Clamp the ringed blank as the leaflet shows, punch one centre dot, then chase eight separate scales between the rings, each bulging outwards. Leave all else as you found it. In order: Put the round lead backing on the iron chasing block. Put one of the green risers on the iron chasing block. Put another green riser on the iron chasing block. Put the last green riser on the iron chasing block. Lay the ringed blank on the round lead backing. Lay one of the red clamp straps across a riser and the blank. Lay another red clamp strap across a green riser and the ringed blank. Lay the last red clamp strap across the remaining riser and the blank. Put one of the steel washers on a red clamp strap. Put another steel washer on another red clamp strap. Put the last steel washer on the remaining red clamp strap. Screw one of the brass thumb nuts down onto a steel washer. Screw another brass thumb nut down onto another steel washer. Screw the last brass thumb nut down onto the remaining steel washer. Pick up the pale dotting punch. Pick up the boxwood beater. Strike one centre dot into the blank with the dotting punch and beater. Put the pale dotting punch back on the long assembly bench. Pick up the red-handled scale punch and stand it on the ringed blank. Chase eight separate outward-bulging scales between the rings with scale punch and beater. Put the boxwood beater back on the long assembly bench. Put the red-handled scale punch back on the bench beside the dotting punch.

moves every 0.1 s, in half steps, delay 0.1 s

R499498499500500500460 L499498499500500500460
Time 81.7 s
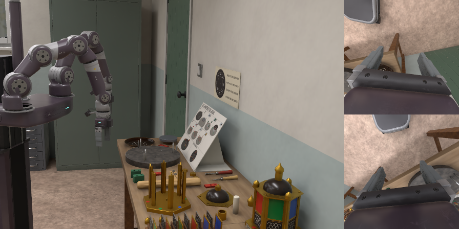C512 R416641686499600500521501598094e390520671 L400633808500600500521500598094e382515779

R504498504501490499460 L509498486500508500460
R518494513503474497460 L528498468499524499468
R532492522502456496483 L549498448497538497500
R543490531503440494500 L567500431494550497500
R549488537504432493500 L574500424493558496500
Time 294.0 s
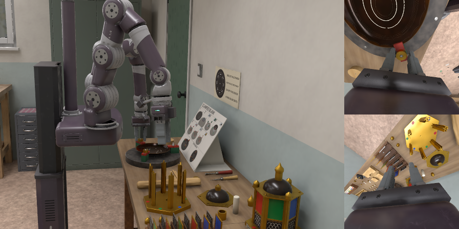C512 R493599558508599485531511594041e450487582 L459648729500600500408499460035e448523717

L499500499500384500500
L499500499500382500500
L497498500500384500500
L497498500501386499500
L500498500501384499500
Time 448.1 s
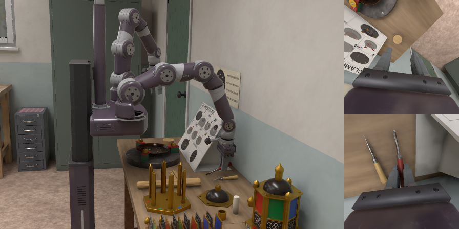C512 R562662660496599515477484596016e531545643 L479590772508600506435500576052e444486727

R497530506
R500518503
hold
hold
R499496499501500499500
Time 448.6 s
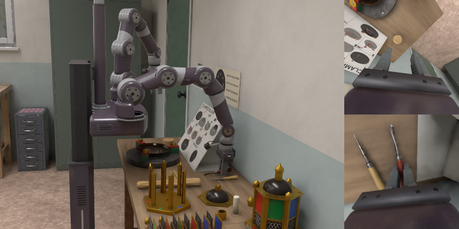C512 R562667661497599516477484596016e531549644 L479590772507600506435500576052e444486727

hold
hold
R497498500500500500510
R497498500500500500508
hold
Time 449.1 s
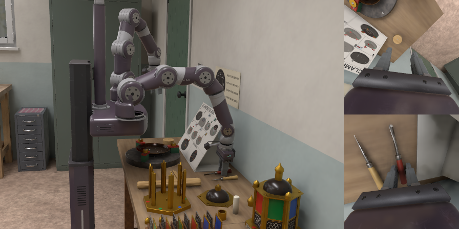C512 R562666661497599516477484596024e531548644 L479590772507600506435500576052e444486727

hold
R499496499
R499480496
R500462492500500500540
R500446486500500500540
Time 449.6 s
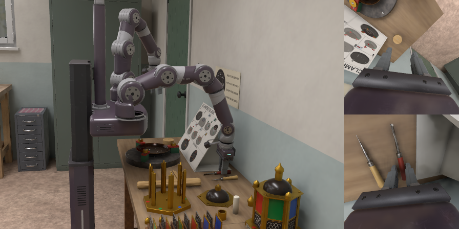C512 R562663660497599516477484596024e531545643 L479590772507600506435500576052e444486727

R503434483500500500540
R502428479500500500517
R502430479
R502442482
R502460487
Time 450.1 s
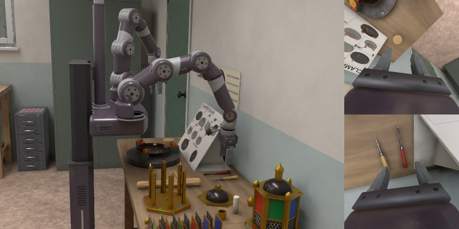C512 R563645656498599516477484596070e527530639 L479590772507600506435500576052e444486727

R500480494
hold
R499498499
hold
hold
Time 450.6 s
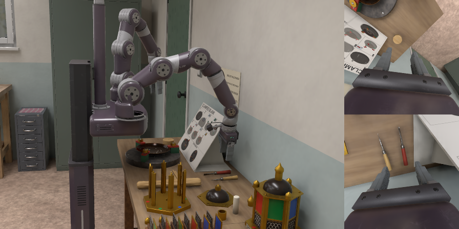C512 R564643655497599516477484596070e526529638 L479590772507600506435500576052e444486727

hold
hold
hold
hold
hold
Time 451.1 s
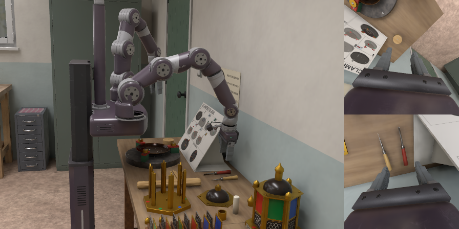C512 R564643655497599516477484596070e526529638 L479590772507600506435500576052e444486727

done
